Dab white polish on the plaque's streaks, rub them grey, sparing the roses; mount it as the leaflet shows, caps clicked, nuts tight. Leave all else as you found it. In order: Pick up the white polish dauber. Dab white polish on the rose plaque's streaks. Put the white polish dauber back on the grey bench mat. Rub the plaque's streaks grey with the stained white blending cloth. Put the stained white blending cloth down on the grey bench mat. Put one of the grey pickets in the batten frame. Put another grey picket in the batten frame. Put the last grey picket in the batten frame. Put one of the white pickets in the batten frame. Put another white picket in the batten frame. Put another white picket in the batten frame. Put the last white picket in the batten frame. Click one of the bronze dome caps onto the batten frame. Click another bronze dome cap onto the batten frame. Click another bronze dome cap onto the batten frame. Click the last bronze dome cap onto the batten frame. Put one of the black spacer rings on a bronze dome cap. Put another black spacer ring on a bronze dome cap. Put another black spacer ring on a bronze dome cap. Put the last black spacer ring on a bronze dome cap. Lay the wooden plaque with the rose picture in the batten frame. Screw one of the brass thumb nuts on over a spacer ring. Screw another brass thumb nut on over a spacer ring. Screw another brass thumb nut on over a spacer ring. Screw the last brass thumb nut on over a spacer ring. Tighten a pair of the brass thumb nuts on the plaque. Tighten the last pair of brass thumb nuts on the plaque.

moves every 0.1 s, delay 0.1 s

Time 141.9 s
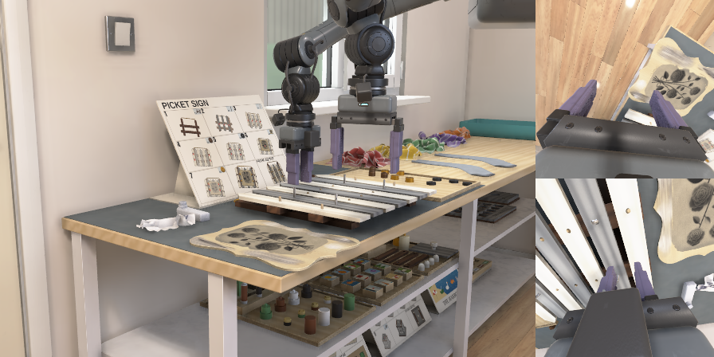C511 R519569600500600499426499432033e556471656 L544548517500600500409500540094e550444453

R507497550500538499500
R507498550500539499500
R507498551500540500500e518493538
R506499550500540500500e518490535
R506500550500539499500e521495532
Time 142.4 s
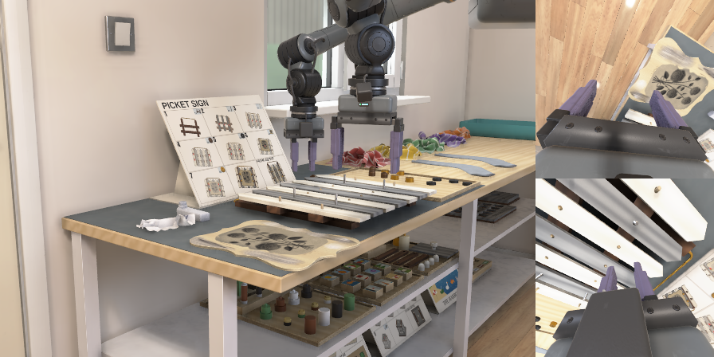C511 R522567628500600499400500497033e567471680 L544548517500600500409500540094e550444453

R507501549500539499500
R507500549500539500500
R507501550501539500500
R507502551501540499500
R506502550500540500500
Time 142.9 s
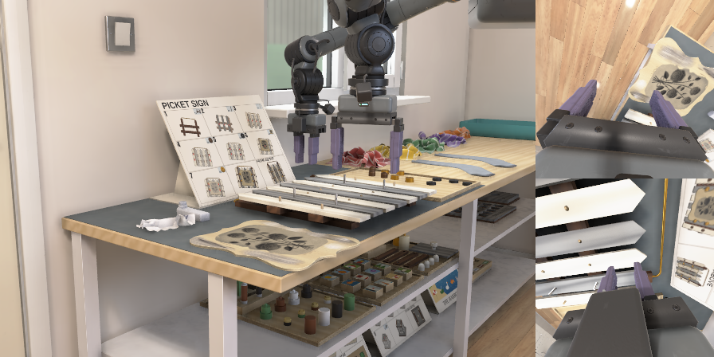C511 R526567656500600500425500567033e580470696 L544548517500600500409500540094e550444453

R506503550500539500500
R506504550500539500500
R506504549500539500500e518497513
R507505550500539500500
R507506550500539500500
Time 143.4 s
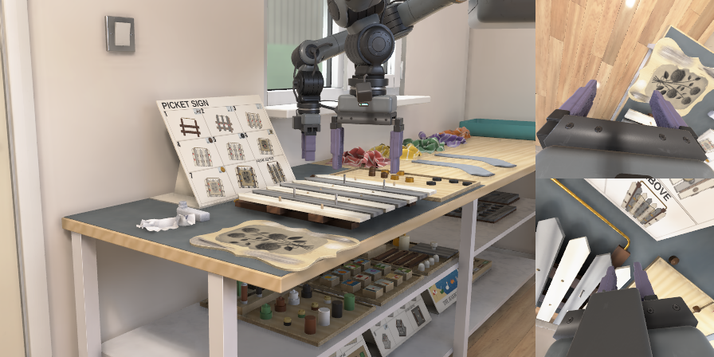C511 R529569683500600499492501600033e592470706 L544548517500600500409500540094e550444453

R507509551501536500500
R506512550501530500500
R506516541500520500500
R504518529500510500500
R502519515
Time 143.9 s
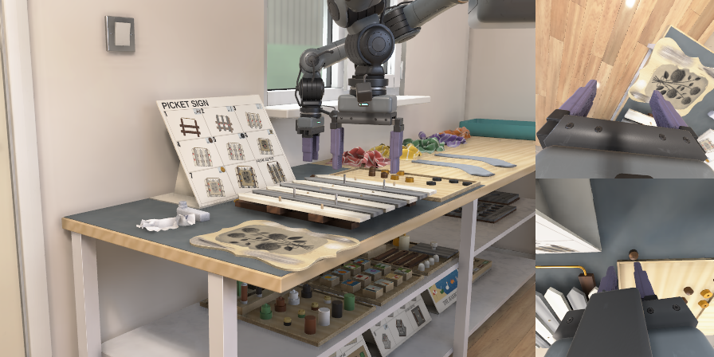C511 R533574710500600499551500586033e598472708 L544548517500600500409500540094e550444453

R500517505
R500510500
hold
hold
hold
